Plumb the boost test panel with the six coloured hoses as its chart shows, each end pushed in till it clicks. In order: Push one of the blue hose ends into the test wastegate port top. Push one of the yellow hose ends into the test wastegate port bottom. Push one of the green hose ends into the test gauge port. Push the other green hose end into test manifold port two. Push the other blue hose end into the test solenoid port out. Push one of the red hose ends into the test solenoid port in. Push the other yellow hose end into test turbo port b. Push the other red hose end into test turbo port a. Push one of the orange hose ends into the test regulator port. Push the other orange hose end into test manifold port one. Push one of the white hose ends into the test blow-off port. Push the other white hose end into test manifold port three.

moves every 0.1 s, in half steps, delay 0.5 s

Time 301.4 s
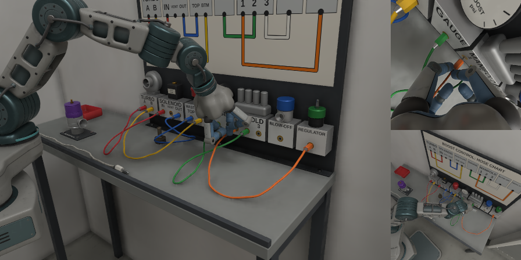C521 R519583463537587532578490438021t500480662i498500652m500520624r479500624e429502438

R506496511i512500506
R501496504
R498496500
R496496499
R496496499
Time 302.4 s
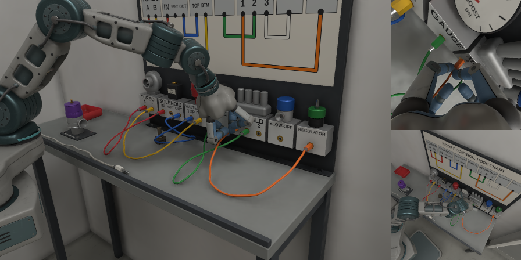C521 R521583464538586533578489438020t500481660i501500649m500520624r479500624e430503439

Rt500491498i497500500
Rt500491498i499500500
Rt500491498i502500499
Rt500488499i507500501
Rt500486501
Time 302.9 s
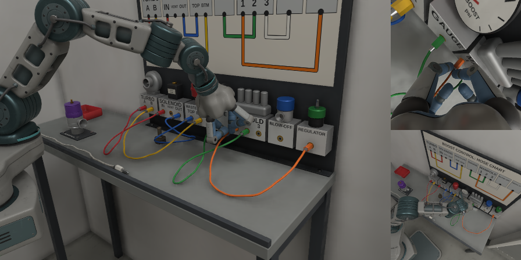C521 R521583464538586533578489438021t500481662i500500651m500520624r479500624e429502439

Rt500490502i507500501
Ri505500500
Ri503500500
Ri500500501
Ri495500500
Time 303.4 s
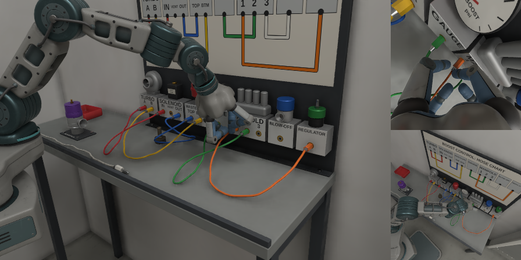C521 R521583464538586533578489438032t500469659i501500652m500520624r479500624e429502439

Ri493500499
Ri493500499
R498500498i494500499
R495494495
R490488492i499500500
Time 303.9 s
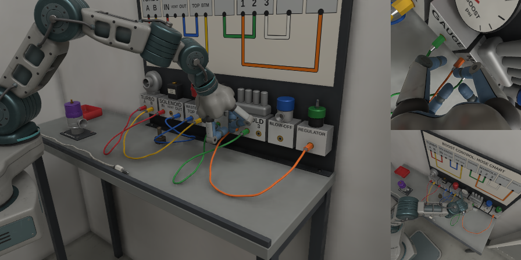C521 R521583464538586533578489438043t500459661i504500651m500520624r479500624e429502439

R479478485500504500500t500501499i503500500
R468470479502508502500t500505498i504500501
R452472480506518501500t500506497i504500501
R438478483509528503500t500506498
R431484488509534503500
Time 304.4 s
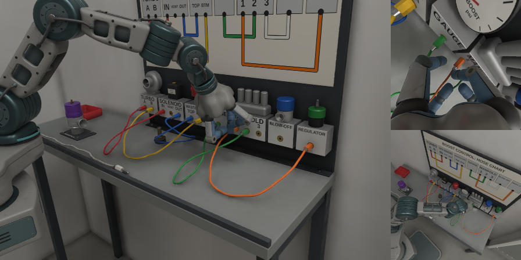C521 R520582464538586533578489438042t500459661i497500651m500520624r479500624e429502439

R429488490509536504500t500502499
R430492492509536504500
R428496495511536504500
R427498499511536504500
R427500499509536504500
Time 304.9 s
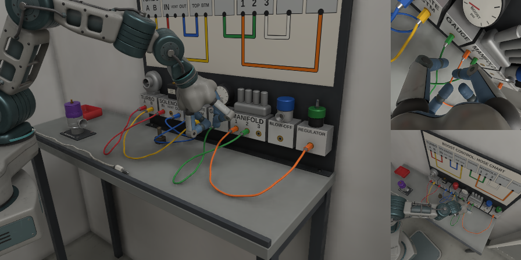C521 R508576459543585531567493426036t500466658i501500652m500520624r479500624e416495438

R429502501509536503500
R429504501509536503500
R429504501509534504500
R429506503509534504500
R429508503509536504500
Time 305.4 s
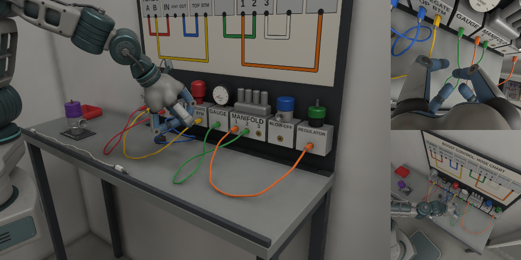C521 R489574458549584524539503408035t500467658i501500652m500520624r479500624e395489440

R428510505511536502500
R430512505511536502500
R430514505509536504500
R432516504509536504500
R432520504509536504500
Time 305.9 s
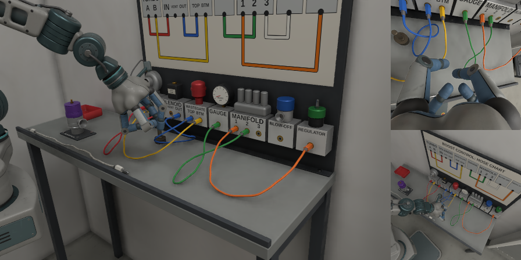C521 R470575458553583514507513401035t500467658i501500652m500520624r479500624e375485440

R434524506511536504500
R436528507511536502500
R440534507509536503500
R444538504509534504500
R460542503509534504500
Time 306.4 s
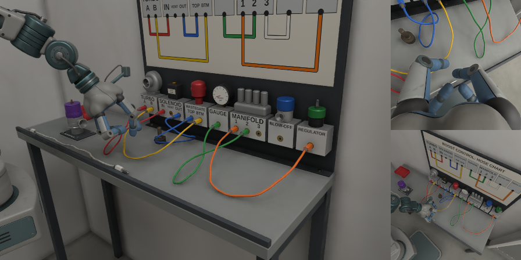C521 R451579458554584505474522406035t500467658i501500652m500520624r479500624e360485437

R474540503509532503500
R486532502507520503500
R496520501504510501500
R500508500
hold
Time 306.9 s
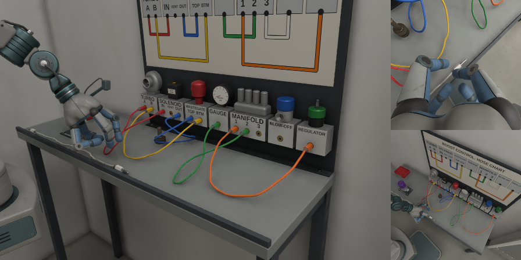C521 R435588459552585495445529422035t500467658i501500652m500520624r479500624e355485434

hold
R500500500
hold
hold
R509504492
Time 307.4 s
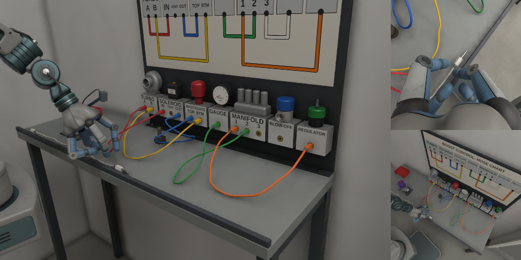C521 R432594460550586492434531431035t500467658i501500652m500520624r479500624e359485439

R520508486
R527516481498502500500
R527522479498504500500e529508515
R518526487
R509524492500502500500
R504518497
R502512500
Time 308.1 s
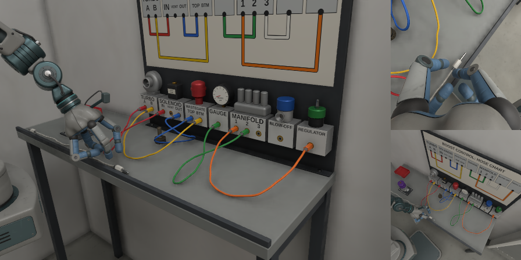C521 R435595458550586492434531431035t500467658i501500652m500520624r479500624e361485439

R503506504
R506506509
R511506514
R513506518
R511506516
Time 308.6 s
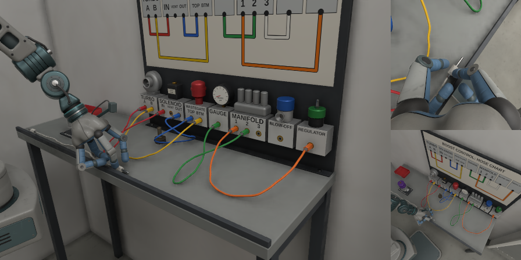C521 R438601455550586490433531432035t500467658i501500652m500520624r479500624e368487443

R508504511
R500500502
R495496495
R492494489
R492492491
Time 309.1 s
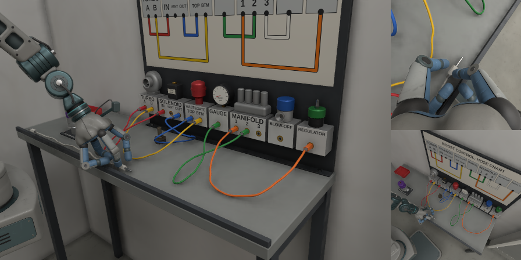C521 R440601457550586490433531433035t500467658i501500651m500520624r479500624e370487445

R495494495
hold
hold
hold
R502506498500494500500
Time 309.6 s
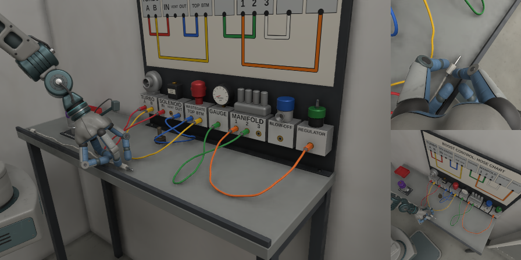C521 R440600457550586490433531432035t500467658i502500652m500520624r479500624e369487444

R504510497500486500500
R503512495500482500500
R500512498502482500500
R500510500
R500506500500496500500e499506496
R500504500
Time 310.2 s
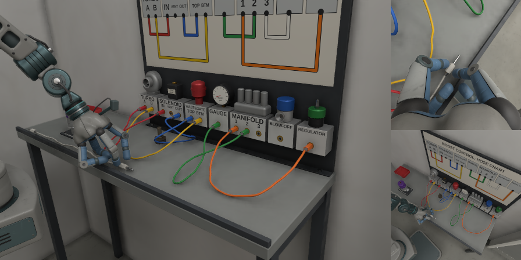C521 R439600456550586491434531431035t500467658i502500652m500520624r479500624e368487443

hold
hold
hold
Rt500504501
hold
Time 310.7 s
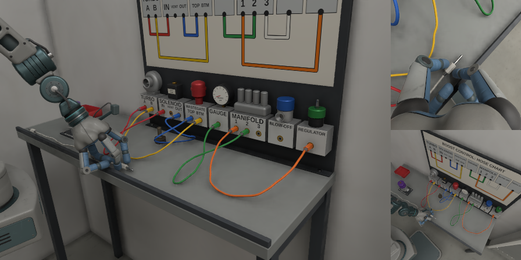C521 R440602456551586497442531425035t500467658i502500652m500520624r479500624e369487442

Rt500504501
Rt500504501
Rt500504501
Rt500504501
Rt500504501
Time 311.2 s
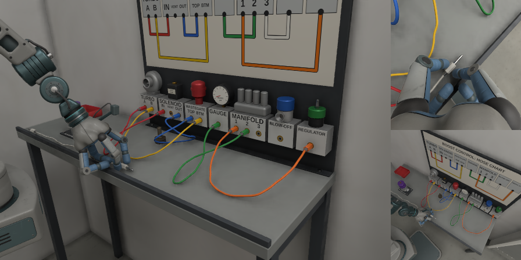C521 R440603456551586497443531424034t500468658i502500652m500520624r479500624e369488442

Rt500504501
Rt500504501
Rt500506500
Rt500510497
Rt500513495
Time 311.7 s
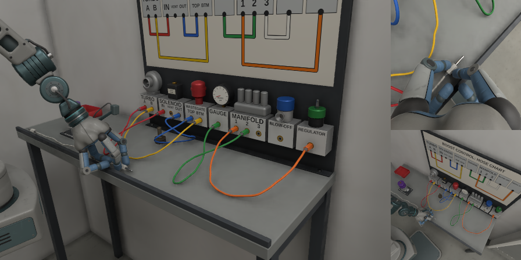C521 R440603456551586497443531424029t500473660i502500652m500520624r479500624e369488442

hold
R500504498t500513495
R500506498
R500508498
R500510498
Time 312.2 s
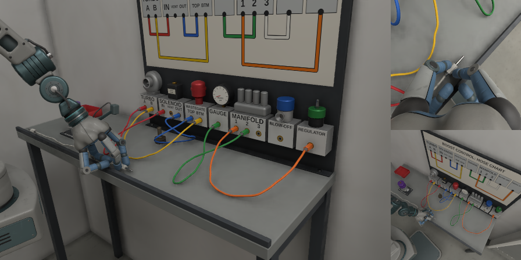C521 R440602456551586497443531424028t500474662i502500652m500520624r479500624e369488442

Re504508499
hold
hold
hold
hold
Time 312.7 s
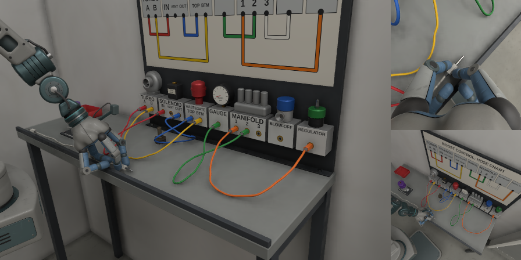C521 R440602456551586497443532424027t500475662i502500652m500520624r479500624e369488442

hold
R500506500
R500502498
R500494498
R502482498
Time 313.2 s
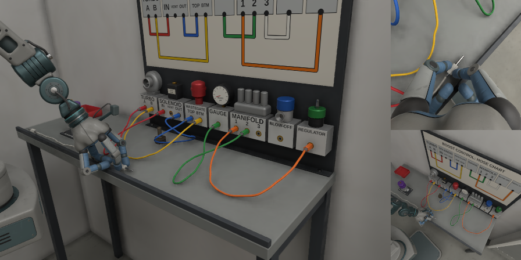C521 R440603456551586497443532424027t500475662i502500652m500520624r479500624e369488442

R504468499
R508454499498498500500
R515444495496494501500
R526436489494482499500
R538432485490472500500
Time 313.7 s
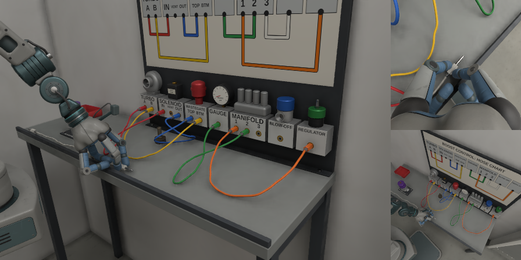C521 R440602456551586497443531424027t500475662i501500652m500520624r479500624e368488441

R553430480486468501500
R569432477486468501500
R581440473486466501500
R588450470486466501500e546504508
R594460469486466499500
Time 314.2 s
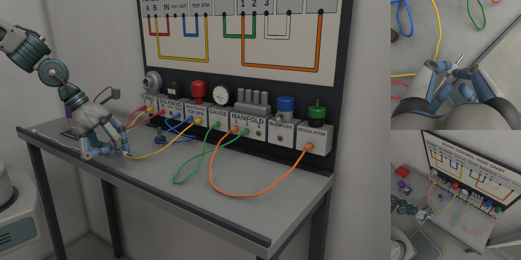C521 R443590455551586498448529420027t500475662i502500652m500520624r479500624e360486436

R596466467486466499500
R600474468487466498500
R602482469488466500500
R602490469486466501500
R603494473486466499500
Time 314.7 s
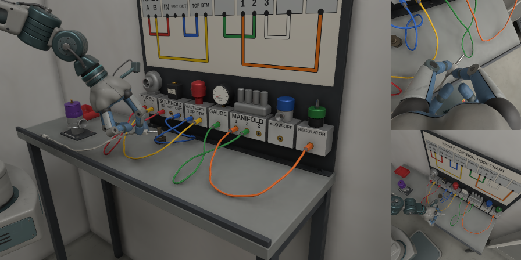C521 R461573449550586502474517405027t500475662i502500652m500520624r479500624e364486437

R603500475487466498500
R603504475487466498500
R606512477487466498500
R604518481487466498500
R603524485487466498500e604544481
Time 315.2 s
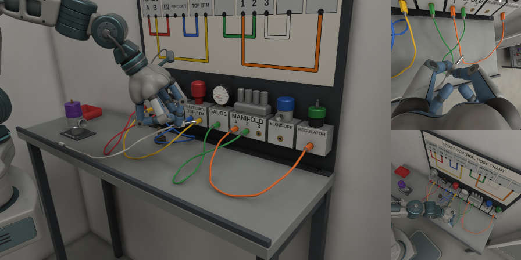C521 R485567441549587506502506400027t500475662i502500652m500520624r479500624e387489439

R600530490486466499500e602554482
R593536497486466499500
R582540505487468498500
R565542513487468498500
R546538518489470498500
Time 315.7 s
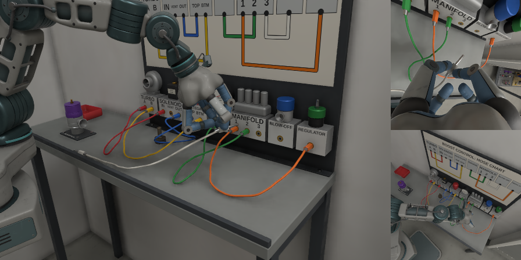C521 R516569435546588510536492407027t500475662i502500652m500520624r479500624e416496435

R527526515493480497500
R514516510
R505506505
R501502504
hold
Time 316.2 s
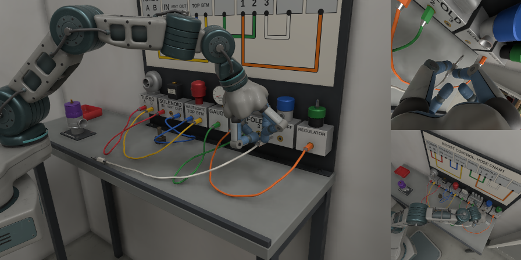C521 R539579434542590513563481425027t500475662i502500652m500520624r479500624e441509432

hold
hold
R502498502500496500500
R505498505502494498500
R510498510504492497500
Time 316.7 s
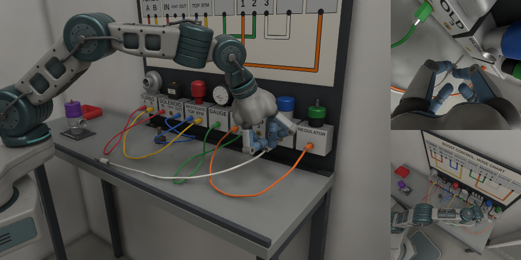C521 R543583437542590514569478431027t500475662i502500652m500520624r479500624e445512432

R512496512504490497500
R512496512504494499500
R510500510502498500500
R508500511
R505500505
hold
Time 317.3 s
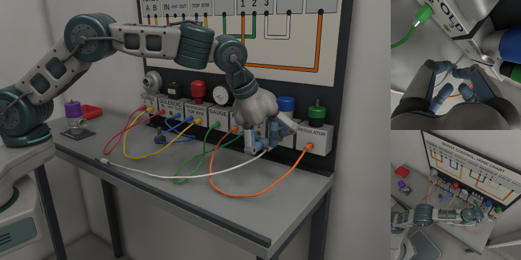C521 R544582438542589516571478433027t500475662i502500652m500520624r479500624e446513432

R500500500
hold
hold
R503498504507498495500
R503498506516494487500
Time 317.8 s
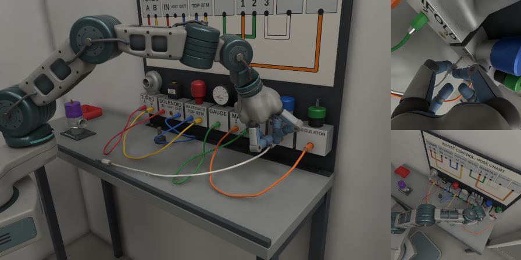C521 R546582441542589519573479435027t500475662i501500652m500520624r479500624e448514431

R505498505519494482500
R505500507521494482500
R506500511521494484500
R508502509518494485500
R505502505510496490500
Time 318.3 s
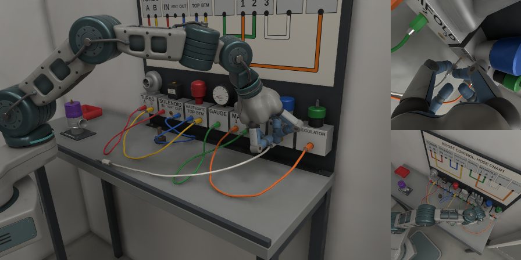C521 R547582442545587522573479435027t500475662i501500652m500520624r479500624e448514431

hold
R505500505
hold
hold
hold
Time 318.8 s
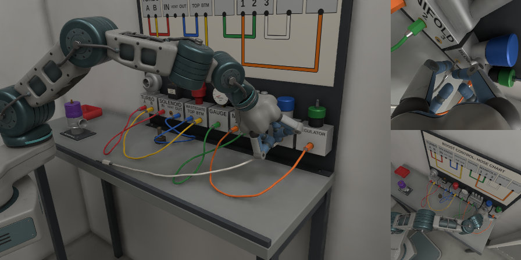C521 R548582443555575538573479435027t500475662i500500651m500520624r479500624e446514425

R505502503
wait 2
Rt500518494
Rt500519493
Rt500520492
Rt500523490
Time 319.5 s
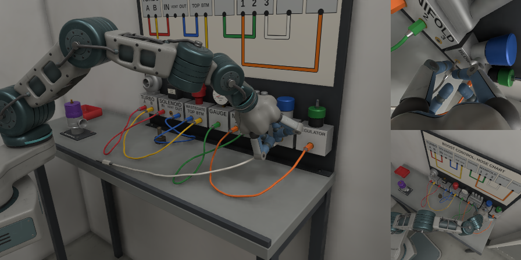C521 R548581443555574539574479436027t500475662i500500651m500520624r479500624e446514424

Rt500524489
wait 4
R507502507
R510502508
R510502508
R508502509
hold
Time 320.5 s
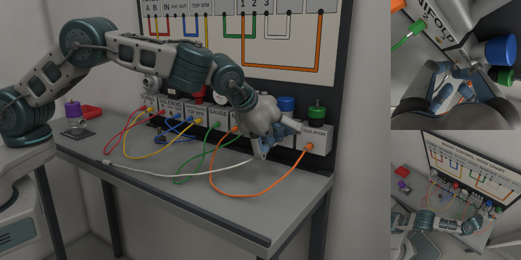C521 R548581443555574539574479436026t500476662i500500651m500520624r479500624e446515424

hold
hold
R507502507
R508502509
R508502509
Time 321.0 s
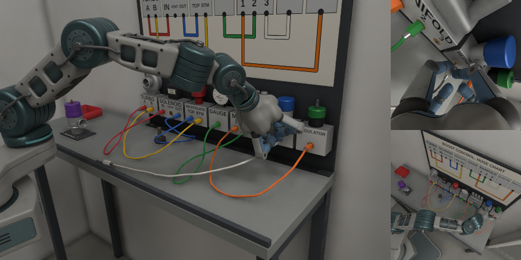C521 R549581444555574539574480436026t500476662i500500651m500520624r479500624e447515425

R508502509
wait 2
Rt500492498i503500501
Ri505500502
Rt500492498i506500503
R505502505t500488499i508500504
Rt500492501i509500504
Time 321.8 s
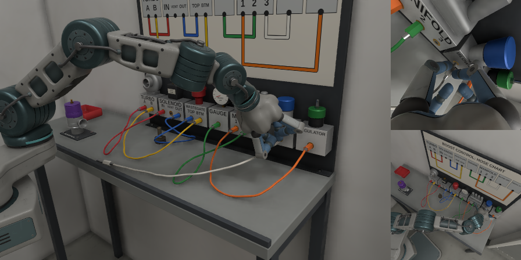C521 R549581444554574539574480436026t500476662i500500651m500520624r479500624e447515425

Rt500496502i509500504
hold
Rt500502501i508500503
hold
hold
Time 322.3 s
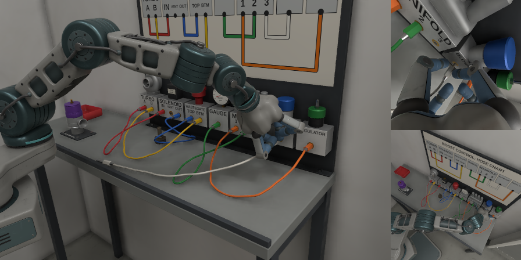C521 R549582444556573539573479435038t500464659i501500652m500520624r479500624e447515425

R505498503497500505500
R502500500495500505500
R495502495491500508500
R490502490488500512500
R485504486486498515500i505500502
R483504485488498512500i504500501e499502504
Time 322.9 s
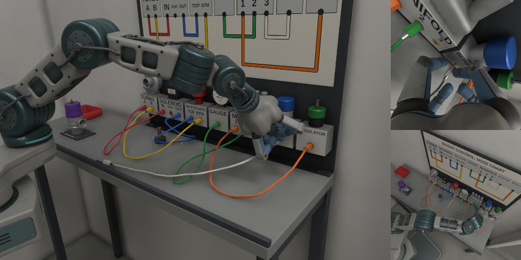C521 R549582444556573540573479435039t500463661i503500652m500520624r479500624e447515425

R484504491491498508500i504500501
R487506496493500505500i504500501
R492504499497498505500i503500501
Ri503500501
Ri503500501
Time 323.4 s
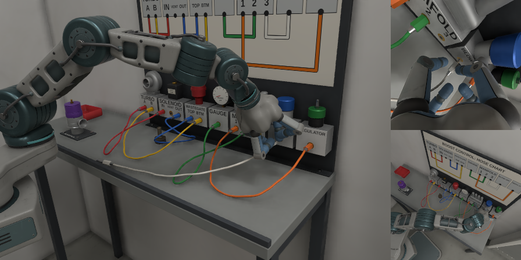C521 R547583441549580534576479438039t500463661i512500656m500520624r479500624e447514426

Ri504500501
Rt500517496i505500501
Rt500514500i506500501
Rt500513500i507500502
Rt500512500
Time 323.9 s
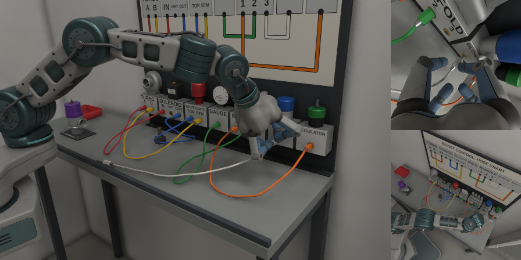C521 R545583439547583531576480439039t500463661i519500658m500520624r479500624e447514426

Rt500513499i507500502
R497502509t500515497
Rt500520493
Rt500526487
Rt500527486
Rt500527486
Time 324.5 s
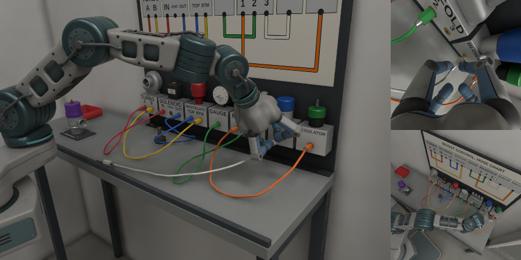C521 R545583439547583531576480439025t500476662i521500658m500520624r479500624e447514426

hold
hold
R501502514
R501500516
R506500519
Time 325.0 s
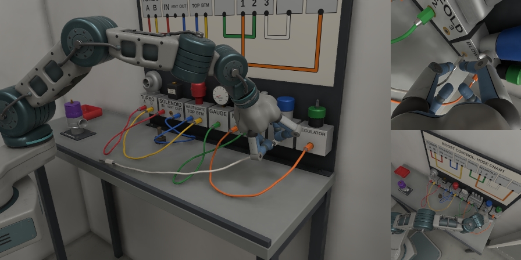C521 R545583439547583531576480438021t500481663i524500658m500520624r479500624e446514426

R511498525
R516498530
R519500535t500516491
R521498537t500519490
R526498544t500523488
R527498548t500527485
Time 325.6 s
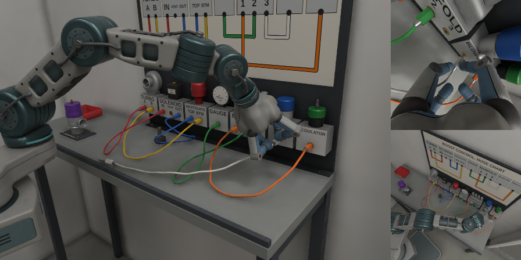C521 R545583439547583530575480437021t500481662i523500658m500520624r479500624e447514426

R529498550
hold
R527498546
R519498539
R514498534
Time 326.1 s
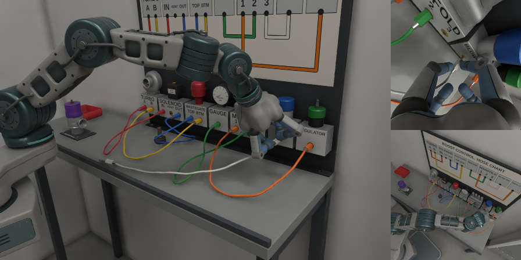C521 R546583440545584530576481438021t500480662i526500658m500520624r479500624e449515426

R512498530
R509498527
R509498527
R509496527
R509496527
